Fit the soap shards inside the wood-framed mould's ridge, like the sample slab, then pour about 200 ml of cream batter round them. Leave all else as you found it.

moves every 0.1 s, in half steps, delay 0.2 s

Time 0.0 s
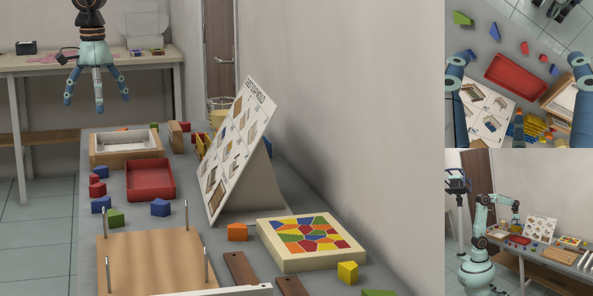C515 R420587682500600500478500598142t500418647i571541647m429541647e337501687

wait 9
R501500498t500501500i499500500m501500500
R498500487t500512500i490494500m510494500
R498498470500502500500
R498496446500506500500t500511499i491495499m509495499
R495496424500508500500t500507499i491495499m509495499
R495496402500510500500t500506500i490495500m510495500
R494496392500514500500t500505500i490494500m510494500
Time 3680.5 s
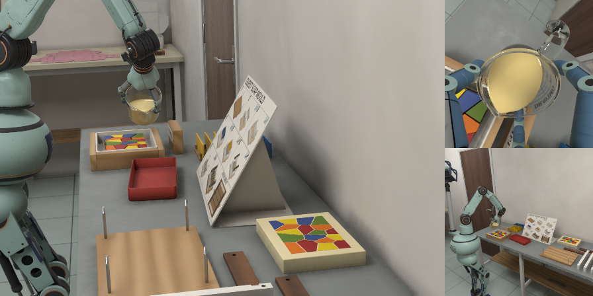C515 R434610812489573568598495521103t500440647i551530647m448530646e392497787

R502492482
R503494480504500501500
R504494476504500501500
R503496474
R503498474504500501500
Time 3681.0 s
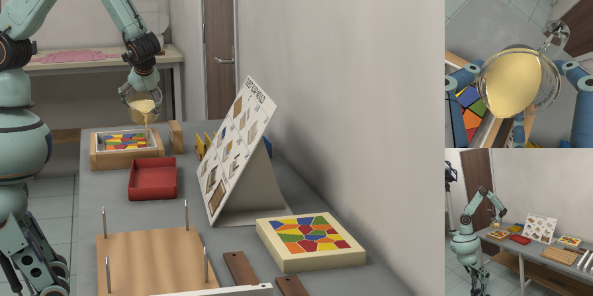C515 R435609808489571570598495521103t500440647i551530647m448530646e392498785

R503498474
R504498472
R505496470503500499500
R505496468504500499500
R505498470
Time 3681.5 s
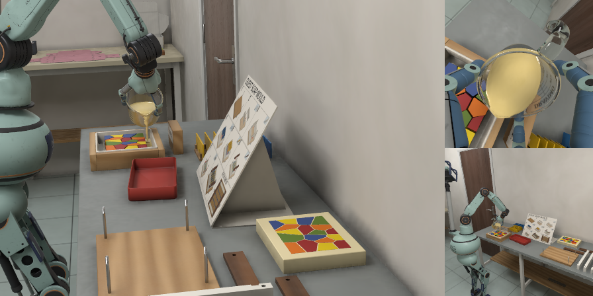C515 R436609800488570571598495521103t500440647i551530647m448530646e393500779

R505498468
R505498468504500501500
R506496466
R504496465
R503498467
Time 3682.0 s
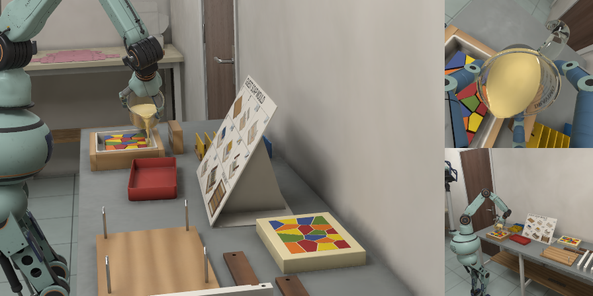C515 R438610791488568572598495521103t500440647i551530647m448530646e395503774

R505498468504500499500
R506498466
R506498466
R505496468
R505496470504500501500i465480493m538483494
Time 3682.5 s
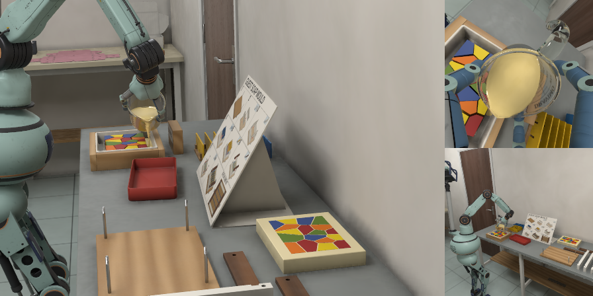C515 R439610782488567573598494521103t500440647i551530647m448530646e396507769

R504498472
R505498470
R504498472
R503498474504500501500
R502498475
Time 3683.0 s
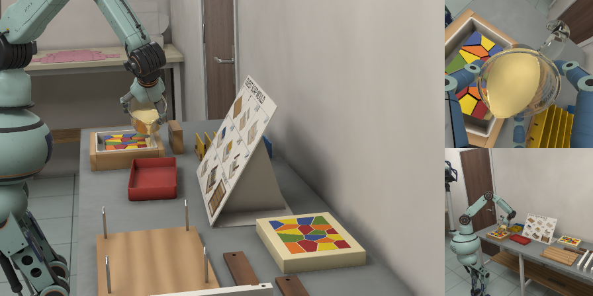C515 R441610774488567574598495521103t500440647i551530647m448530646e397510765

R502498477504500499500
R503498480
R504496482
R502496484
R501498485504500501500
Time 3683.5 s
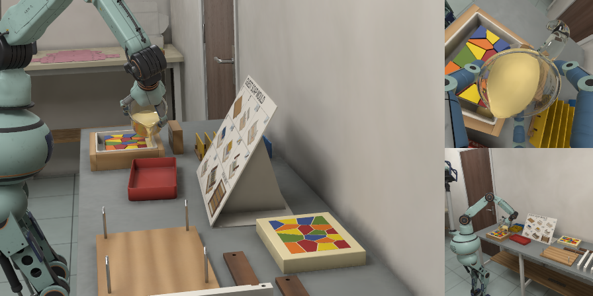C515 R442610768488565575598494521103t500440647i551530647m448530646e398513761

hold
hold
R500496500
hold
hold
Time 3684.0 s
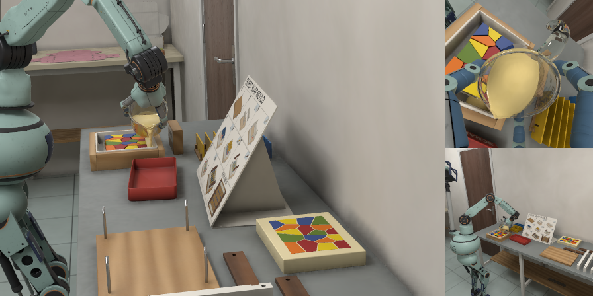C515 R442610765487565575598495521103t500440647i551530647m448530646e398515760

hold
hold
hold
hold
hold
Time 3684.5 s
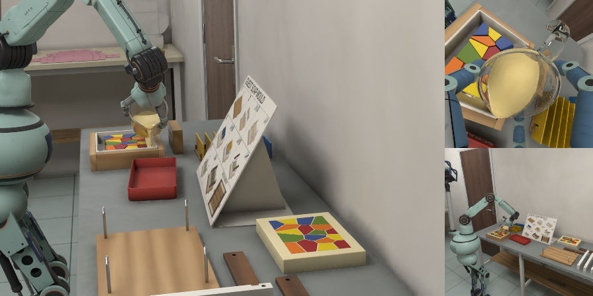C515 R442610765487565575598495521103t500440647i551530647m448530646e398515760

hold
hold
hold
hold
hold
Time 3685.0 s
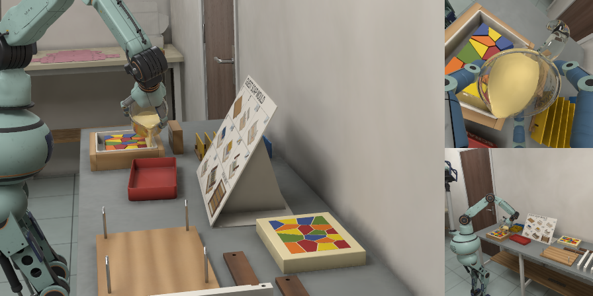C515 R442610765487565575598495521103t500440647i551530647m448530646e398515760

R494496498504500499500
R489496496506502500500
R483498494508502501500
R477498492508500501500
R471498492
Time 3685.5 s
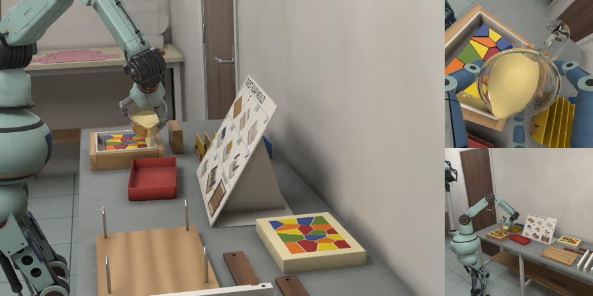C515 R441610765488563577598494520103t500440647i551530647m448530646e398515759

R465498492504500501500
R458498491506500502500
R457498491
R454498492504498499500
R452498491
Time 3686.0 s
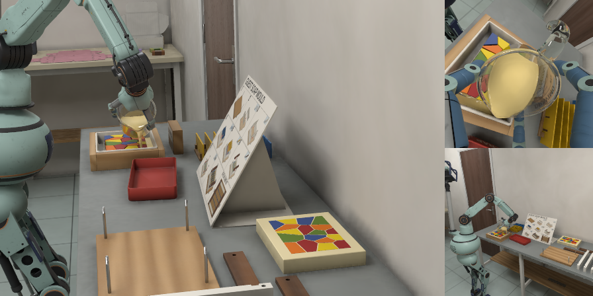C515 R432610763488560579598494519103t500440647i551530647m448530646e395514756

R452498491504500501500
R453498489504500501500
R453498489
R457498491504500501500
R460498492506500502500
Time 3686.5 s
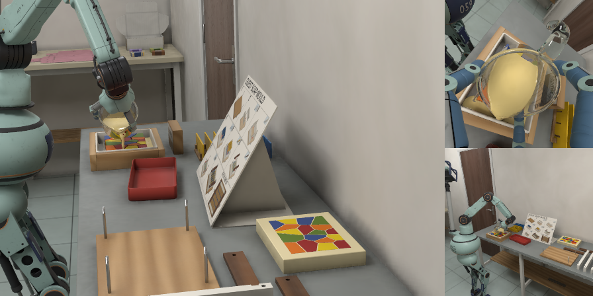C515 R418611760488558580598494520103t500440647i551530647m448530646e388510753

R465498492
R470498494504498501500
R478496496
R488496498504500501500
hold
